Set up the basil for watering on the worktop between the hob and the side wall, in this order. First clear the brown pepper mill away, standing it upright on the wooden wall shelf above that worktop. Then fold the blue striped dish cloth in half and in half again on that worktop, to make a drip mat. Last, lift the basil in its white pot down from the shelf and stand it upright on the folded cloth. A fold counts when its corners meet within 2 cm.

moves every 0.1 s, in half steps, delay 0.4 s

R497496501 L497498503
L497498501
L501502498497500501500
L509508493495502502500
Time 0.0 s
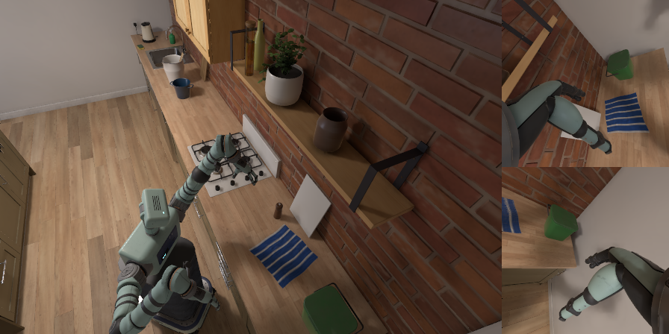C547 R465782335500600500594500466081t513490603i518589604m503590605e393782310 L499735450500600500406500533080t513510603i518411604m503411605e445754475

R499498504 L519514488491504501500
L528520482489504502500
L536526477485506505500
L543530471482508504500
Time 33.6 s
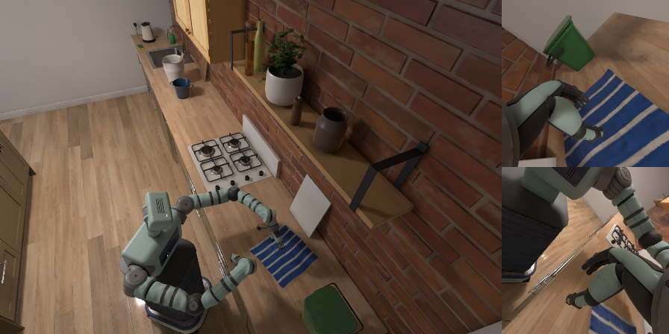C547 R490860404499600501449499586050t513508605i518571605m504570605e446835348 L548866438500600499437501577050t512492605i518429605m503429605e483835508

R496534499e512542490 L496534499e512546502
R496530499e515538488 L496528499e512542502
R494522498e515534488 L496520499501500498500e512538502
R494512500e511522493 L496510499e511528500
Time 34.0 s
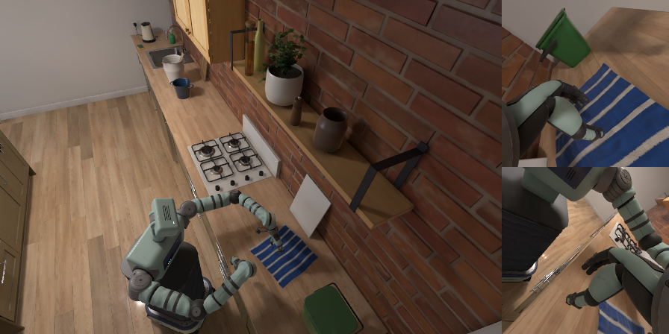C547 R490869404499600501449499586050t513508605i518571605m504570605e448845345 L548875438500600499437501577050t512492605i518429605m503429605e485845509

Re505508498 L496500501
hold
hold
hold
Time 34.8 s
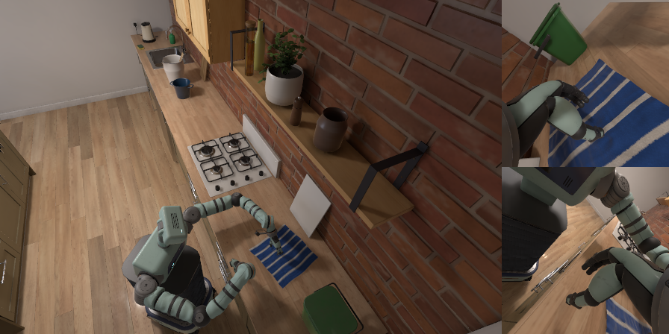C547 R489875404500600501449499586050t513508605i518571605m504570605e452854341 L547881439501600499437501577050t512492605i518429605m503429605e487855512

L496530499
L498536499
L498534499
L499528497
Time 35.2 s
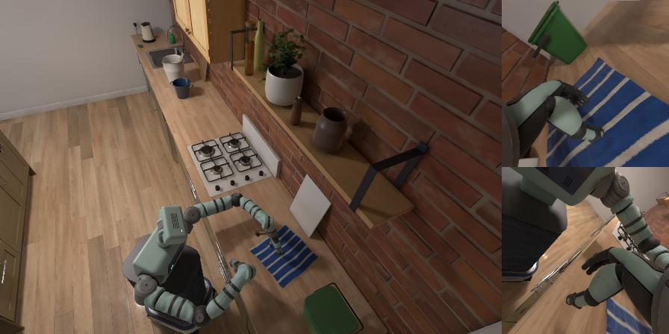C547 R490875404499600501449499586050t513508605i518571605m504570605e452854341 L548883439501600499437501577050t512492605i518429605m503429605e487856512

L498524499
L496520499
L496510499
hold
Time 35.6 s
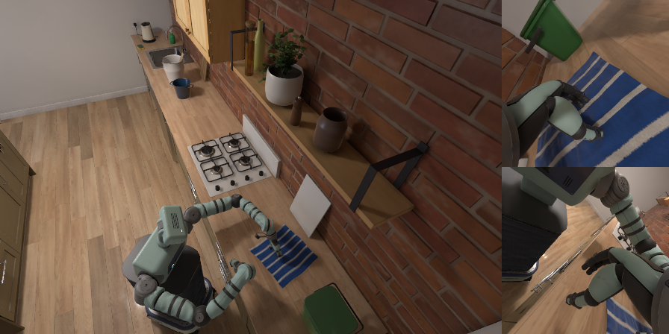C547 R490875404499600501449499586050t513508605i518571605m504570605e452854341 L548890439501600499437501577050t512492605i518429605m503429605e486859512

hold
hold
hold
hold
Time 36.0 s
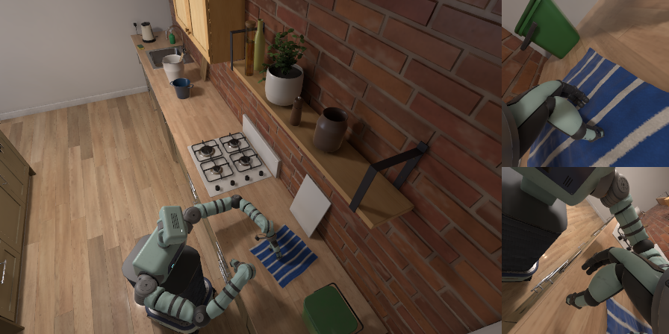C547 R490875404499600501449499586050t513508605i518571605m504570605e452854341 L548894439501600499437501577050t512492605i518429605m503429605e486862512

L497498501
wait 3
L498500499
L498508499
L496512499
L498514499t501500500
L500512500
hold
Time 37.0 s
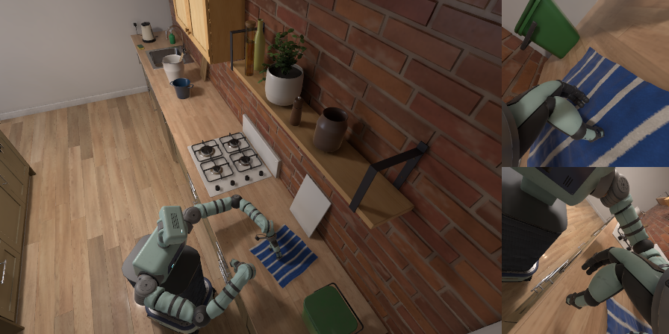C547 R490875404499600501449499586050t513508605i518571605m504570605e452854341 L548895439501600499437501577050t512492605i518429605m503429605e486862512

hold
L498512499t502500500
Lm500499501
L492510499
